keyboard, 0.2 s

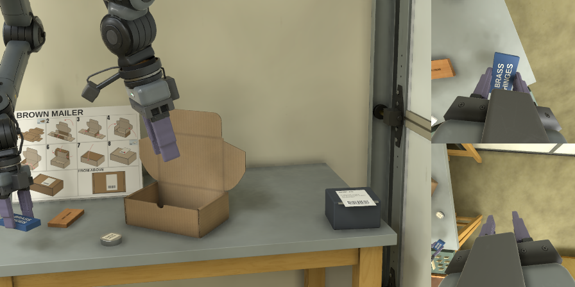R -94 294 1081, 23 97 9, 37 0 -93, 40. L -489 570 1494, 13 99 -8, -51 0 -86, 47. Base. Camera 1471, -1 26 97, 100 3 0

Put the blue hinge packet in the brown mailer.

L> d28 r32 w10 q12 x2
